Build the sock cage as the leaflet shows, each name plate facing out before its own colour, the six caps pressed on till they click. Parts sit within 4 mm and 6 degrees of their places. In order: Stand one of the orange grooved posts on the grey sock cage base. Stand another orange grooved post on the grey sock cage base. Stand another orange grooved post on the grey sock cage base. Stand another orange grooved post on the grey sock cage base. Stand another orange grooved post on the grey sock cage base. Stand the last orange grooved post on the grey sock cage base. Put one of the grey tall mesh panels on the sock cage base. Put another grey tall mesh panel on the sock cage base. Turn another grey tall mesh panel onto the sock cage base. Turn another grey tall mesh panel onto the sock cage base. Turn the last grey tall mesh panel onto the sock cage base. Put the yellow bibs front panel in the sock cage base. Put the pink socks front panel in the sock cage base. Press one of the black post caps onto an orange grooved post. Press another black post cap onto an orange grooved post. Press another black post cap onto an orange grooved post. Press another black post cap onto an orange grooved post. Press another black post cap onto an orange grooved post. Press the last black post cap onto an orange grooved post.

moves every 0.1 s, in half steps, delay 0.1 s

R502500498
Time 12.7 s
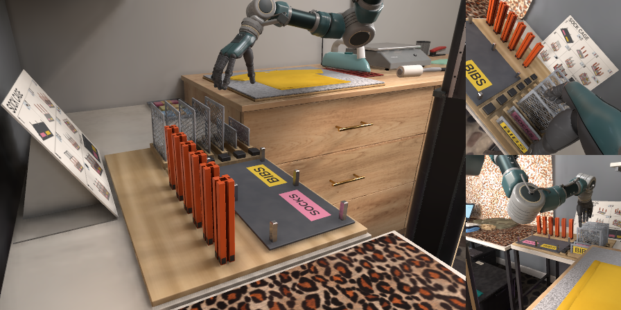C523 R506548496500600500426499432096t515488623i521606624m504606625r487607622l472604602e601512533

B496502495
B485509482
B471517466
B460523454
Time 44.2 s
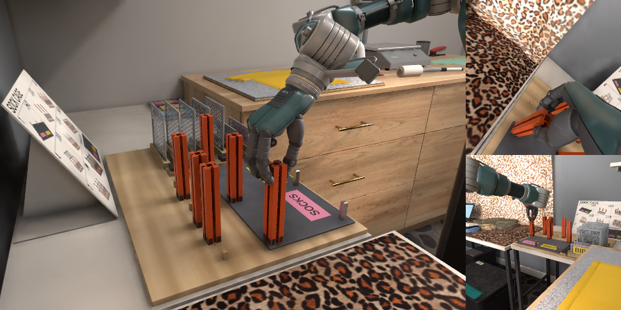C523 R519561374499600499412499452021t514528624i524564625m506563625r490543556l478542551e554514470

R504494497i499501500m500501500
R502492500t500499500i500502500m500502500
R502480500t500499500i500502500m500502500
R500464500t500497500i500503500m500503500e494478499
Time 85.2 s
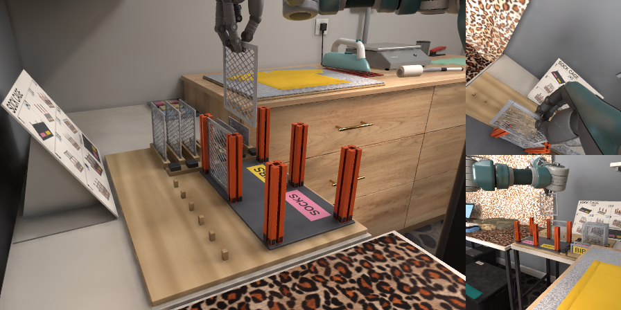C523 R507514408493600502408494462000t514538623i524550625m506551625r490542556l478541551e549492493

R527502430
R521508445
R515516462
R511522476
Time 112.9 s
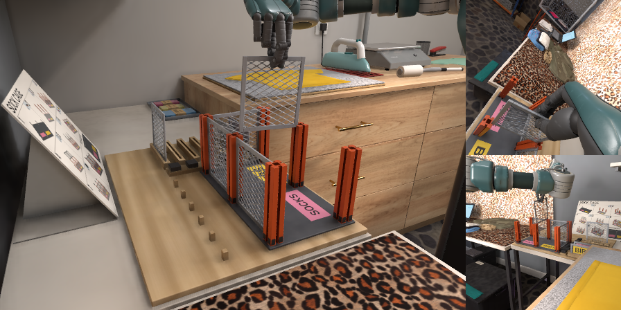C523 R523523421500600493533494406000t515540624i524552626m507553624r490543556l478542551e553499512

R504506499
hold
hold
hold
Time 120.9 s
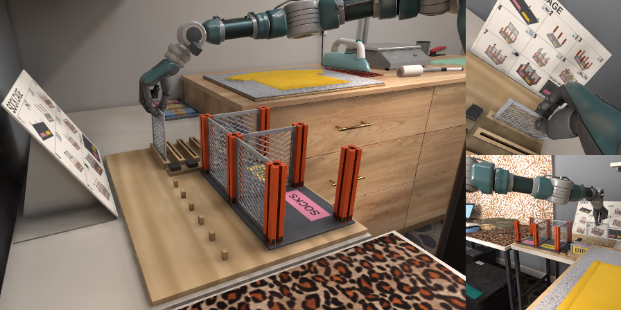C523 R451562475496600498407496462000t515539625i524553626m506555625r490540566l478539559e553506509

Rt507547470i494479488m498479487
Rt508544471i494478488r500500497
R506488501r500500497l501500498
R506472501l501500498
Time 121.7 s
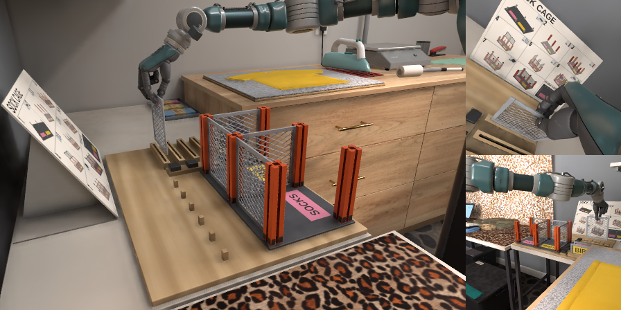C523 R451548474496600499407496462000t515542624i524554625m507555625r490540559l479539554e554500512

R515392480501500496500r500501498l500501498e495452493
R517390477e495452491
R526398468502500498500e497456494
R540412456502500498500r499501499l500501499
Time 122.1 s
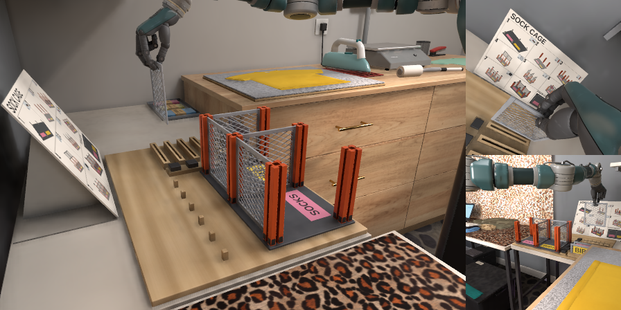C523 R455525469498600500407498463000t515542624i524554625m507555625r490541557l479540552e553490512

R546434453502496498500
R545460458500488500500
R539480462500478500500
R536488467500470500500
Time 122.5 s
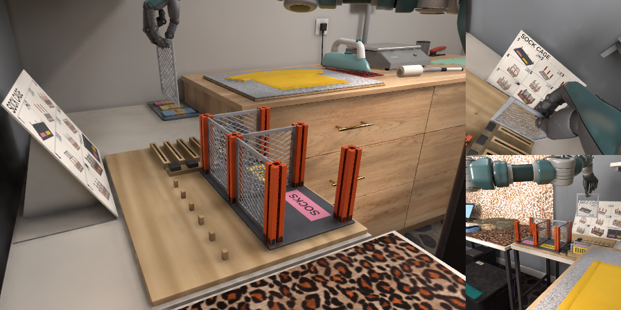C523 R464515460499600500411499455000t515542624i524554625m507555625r490542556l478541551e553487515

R539494462498466500500
R550496453498466502500
R561496443498464502500
R568496436498464502500
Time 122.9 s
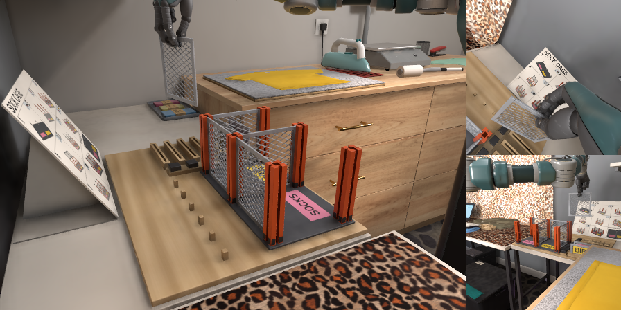C523 R474515450497600499426497433000t515542624i524554625m507555625r490542556l478541551e554489517

R571498432498464500500e500502502
R573498429498462500500
R573496429498462502500
R573498429498462502500
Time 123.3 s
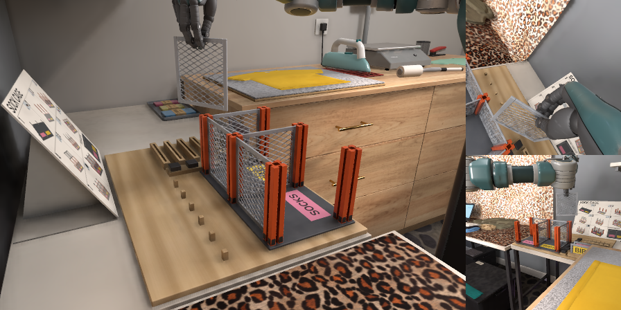C523 R489515435496600497447496415000t515542624i524554625m507555625r490542556l478541551e554490516

R573498429498462500500
R575498429498462500500
R573496429498464502500
R573498431498464502500e489500467
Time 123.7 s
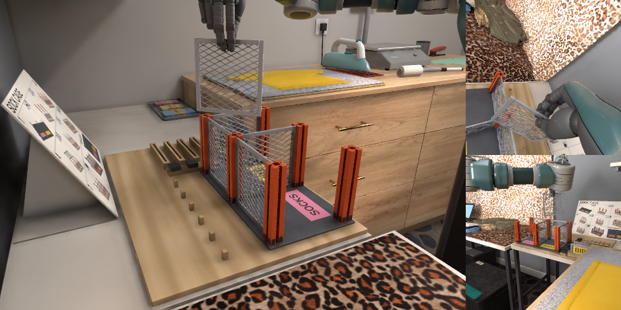C523 R504514419496600495473494404000t515542624i524554625m507555625r490542556l478541551e552492511

R573498431500462502500
R573498429498462502500
R573498429498462500500
R573498429498464500500
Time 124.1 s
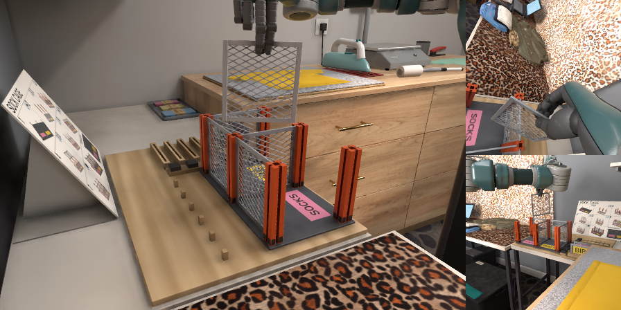C523 R520514404496600494502494400000t515542624i524554625m507555625r490542556l478541551e550493502

R568498436498466502500
R557498446498466502500
R543496460498468502500e496498456
R529498474498470500500
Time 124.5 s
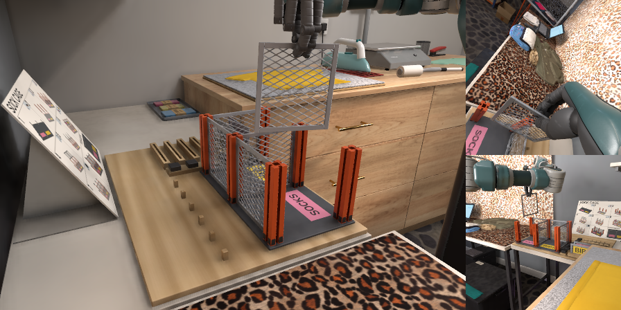C523 R532514392496600492527493404000t515542624i524554625m507555625r490542556l478541551e549494491

R525500478500476500500
R532508469
R536512467
R529520474
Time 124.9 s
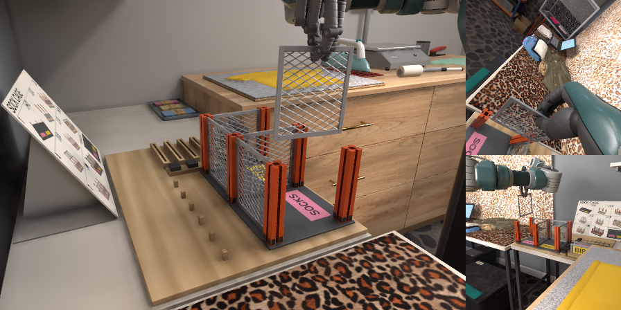C523 R538516386497600492538493408000t515542624i524554625m507555625r490542556l478541551e549495485

R516518486
R507510495t506542473i495477487r500501499l500501500
R504502499
hold
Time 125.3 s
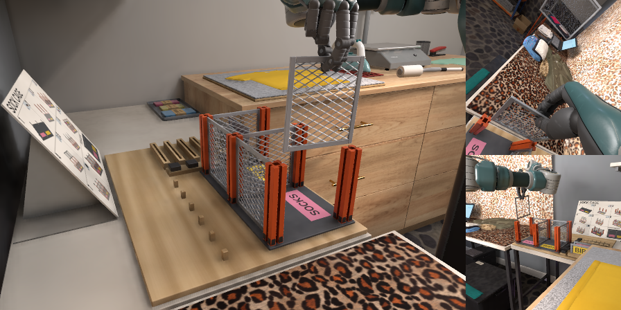C523 R540519384497600492537493408000t515542624i523554625m507555625r490543556l478542551e549496484

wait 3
R500500500
hold
R502500500
hold
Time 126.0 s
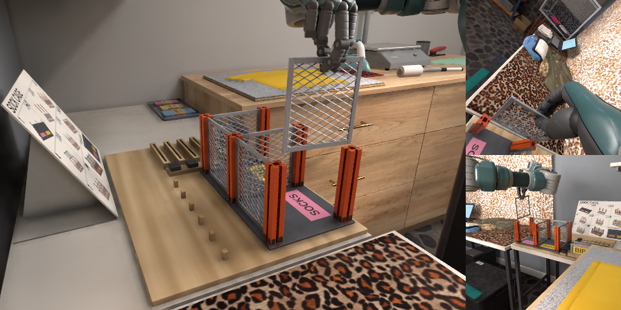C523 R539519384497600492537493407000t515542624i523554625m507555625r490543556l478542551e549496485

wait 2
R502504502500498502500
R503508504
R503510504498498502500
R502508502
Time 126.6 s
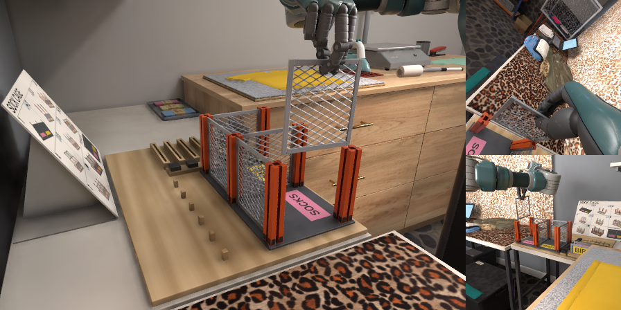C523 R539520385496600492538494408000t515542624i523554625m507555625r490543556l478542551e549497485

R502508502
R504508501
R508504501
R508504501
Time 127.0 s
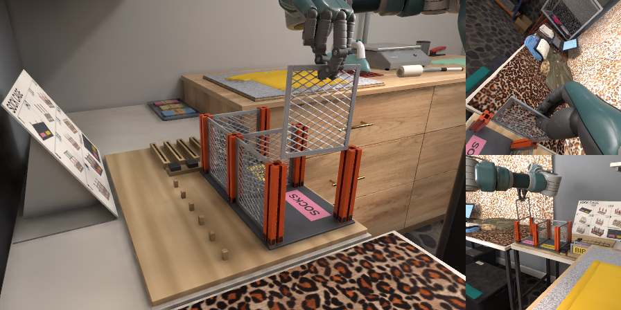C523 R539522385496599491539493408000t515542624i523554625m507555625r490543556l478542551e549498486

R506508501
R504510499
R502510498
hold
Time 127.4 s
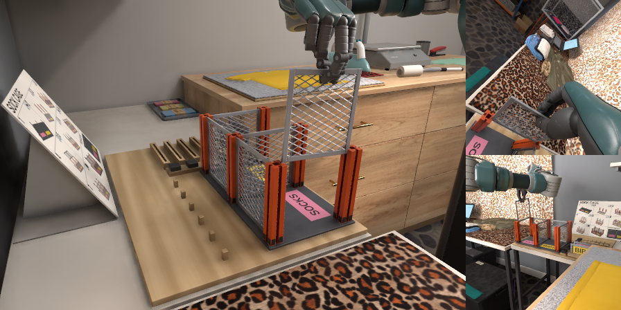C523 R540524385496599491539493408000t515542624i523554625m507555625r490543556l478542551e550499487

hold
R504498499
hold
R502500500
R499510496504498497500
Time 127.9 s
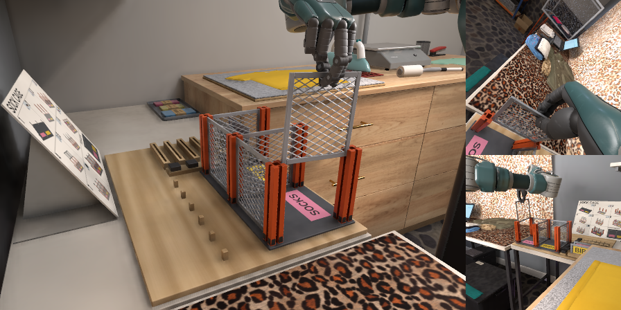C523 R540525385496599491539493408000t515542624i523554625m507555625r490543556l478542551e550499487

R497522494505498495500
R495536493505500493500e502510488
R495548493505500495500t505542473e502514488
R499566494504500497500e505528493
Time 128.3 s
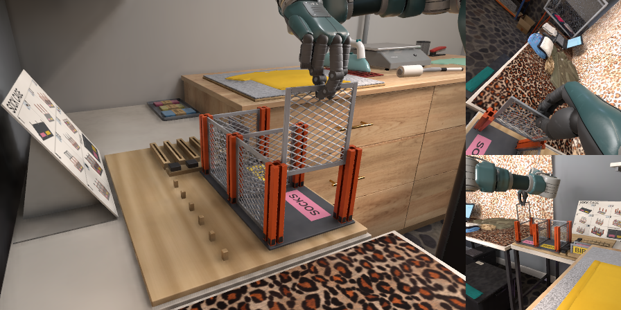C523 R538533384500600495539495408000t515542624i523554625m507555625r490543556l478542551e550501484

R502582498e506536499
R502586500
R502584502
R504568499
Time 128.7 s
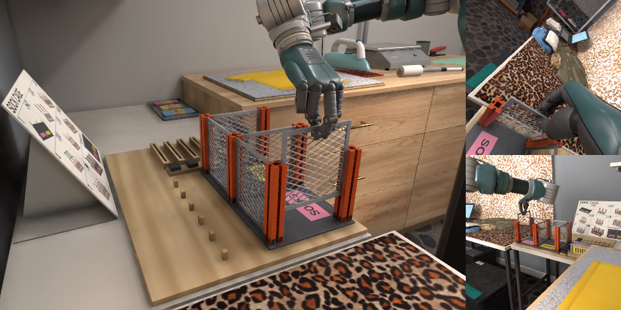C523 R538551384501600496539496408000t514542624i523554625m507555625r490543556l478542551e552510484

R504550499
R502534500
R502524500
R502510500
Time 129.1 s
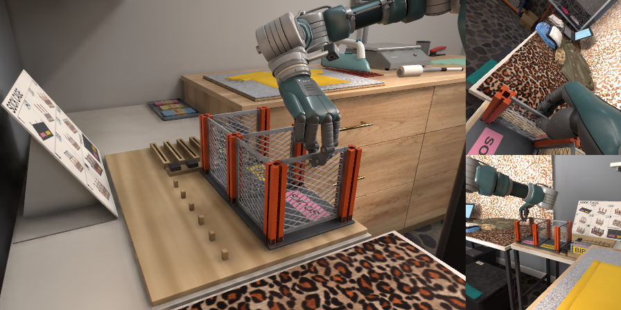C523 R538560384501600495539496408000t514542624i523554625m507555625r490543556l478542551e553514484

hold
R504498499
hold
Rt504535481i496481491m498483490
Rt501514495i499493497m499493497
R502496500t500499500i499500500m501500500
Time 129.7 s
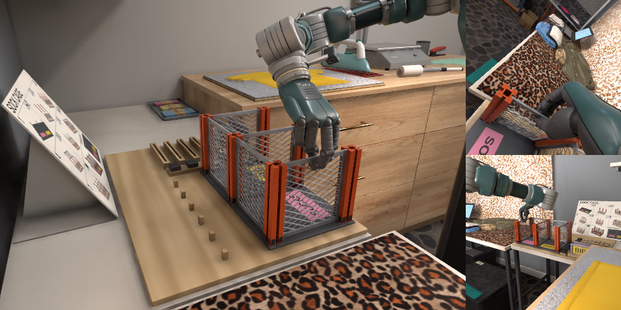C523 R538560384500600495539496408000t515541624i524554625m506555625r490543556l478542551e553515484

Ri499501500m501501500
R502494500t500499500i499502500m500502500
R504482499t500499499i500502499m500502499
R502466502t500495499i500505499m500505499r500500501l500500501
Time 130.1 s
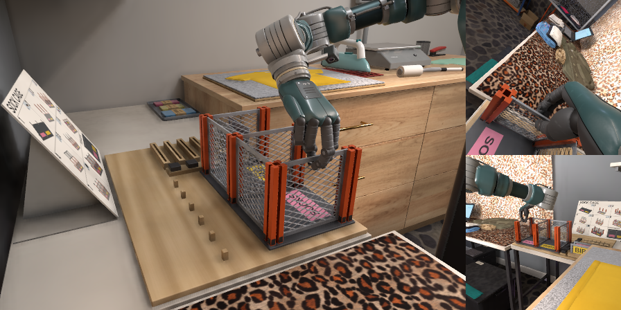C523 R538559384501600495539496408003t515539624i523557625m507557625r490543556l478542551e553514484

R500450512t500488499i500510500m500510500r500498504l501498503
R496442527500502500500t500489501m499509501r500499503l501497504
R494460533500510500500i500505501m499504501r500498506l500499504e492474533
R494482531502518498500l500500502e497484539
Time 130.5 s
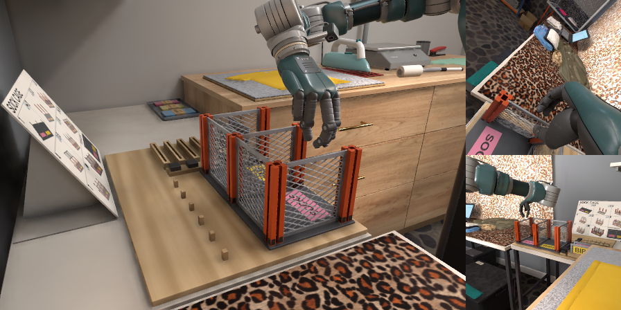C523 R537549388500600495536495407024t514528624i523566625m506567625r490541560l478540555e551509489

R490496546502526498500r500500504l500500502
R485498565502530500500r500500502
R481498581500532500500r500500502l501500502
R480500590500534500500r500500502
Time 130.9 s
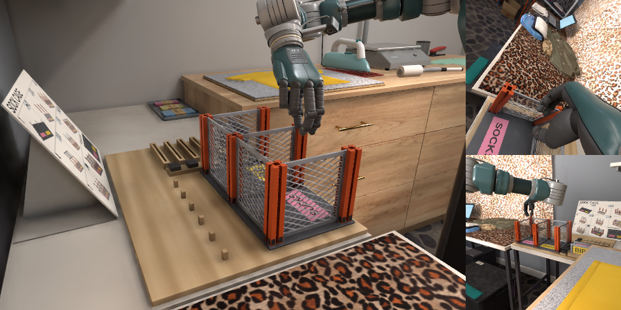C523 R533548402500600496515496401024t514527625i523566626m506566625r490540564l478540557e553508504

R480500592502536500500r500500502l501500502
R480498590502536500500
R480498588502536500500e532478582
R480498588502536500500l500499501e535474580
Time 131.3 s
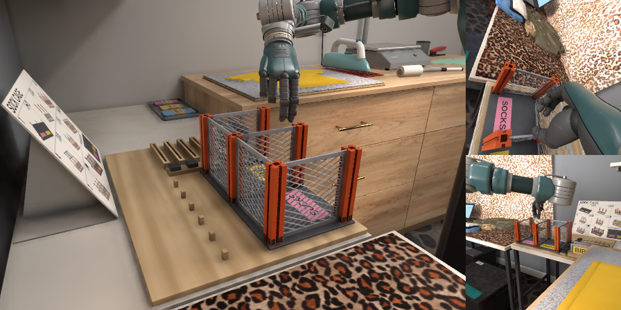C523 R528548422499600496488496401024t514527625i523566626m506566625r490540566l479540559e559504524

R478498590502536500500
R478500590502536498500
R480498590502536498500
R480498590502534500500
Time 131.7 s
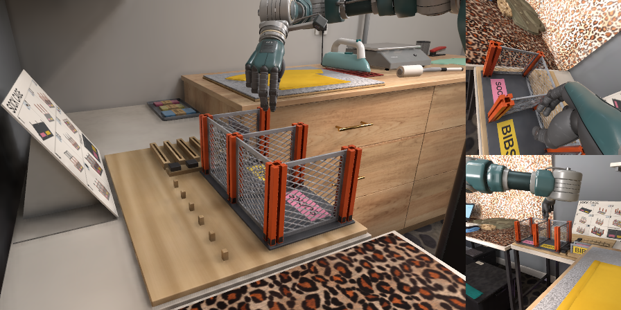C523 R523548442500600497461497408024t514527625i523566626m506566625r490540566l478539560e568500539

R480498590502534500500
R478498588502536500500
R478496588502536500500
R480498590502536500500
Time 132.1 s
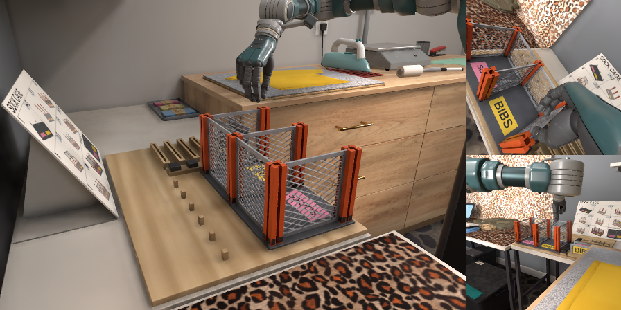C523 R517548462500600498438498421024t514527625i523566626m506566625r490540566l478539560e578494550

R480498590502536500500
R480498588502534500500
R482498573502532500500
R488498556502532500500
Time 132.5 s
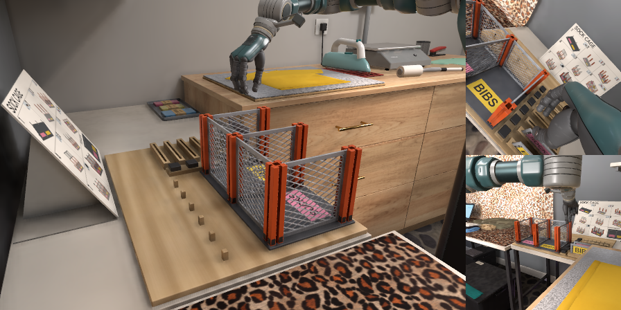C523 R512547480500600499420499440024t514527625i523566626m506566625r490540566l478539560e586489557

R491500540502532500500
R494502533502534500500
R493508535502526500500
R490516544502514500500
